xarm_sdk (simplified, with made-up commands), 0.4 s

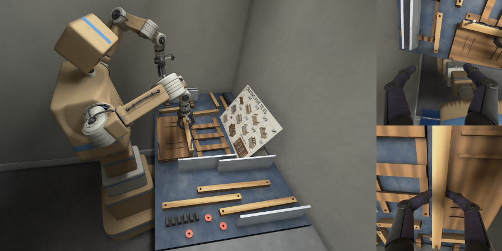R 440 -74 87, 7 -2 -100, -97 24 -8, 22, tips 0 -19 147, 0 19 146. L 384 204 291, 0 0 -100, 0 -100 0, 100, tips 0 59 146, 0 -58 147. Base. Camera 131 -798 821, 30 67 -68, 92 -39 2
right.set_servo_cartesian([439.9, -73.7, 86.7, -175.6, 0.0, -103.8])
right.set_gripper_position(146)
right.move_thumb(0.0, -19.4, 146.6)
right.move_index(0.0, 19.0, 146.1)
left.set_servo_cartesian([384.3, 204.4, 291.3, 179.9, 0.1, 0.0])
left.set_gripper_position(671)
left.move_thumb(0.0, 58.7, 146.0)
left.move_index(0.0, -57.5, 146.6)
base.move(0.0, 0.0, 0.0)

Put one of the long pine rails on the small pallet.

right.set_servo_cartesian([440.1, -74.2, 77.1, -175.6, 0.0, -103.8])
right.set_gripper_position(45)
right.move_thumb(0.0, -13.1, 144.5)
right.move_index(0.0, 9.0, 142.9)
left.set_servo_cartesian([384.4, 204.2, 291.3, 179.9, 0.1, 0.0])
left.set_gripper_position(672)
left.move_thumb(0.0, 58.8, 146.0)
left.move_index(0.0, -57.9, 146.5)
base.move(0.1, 0.2, 0.0)
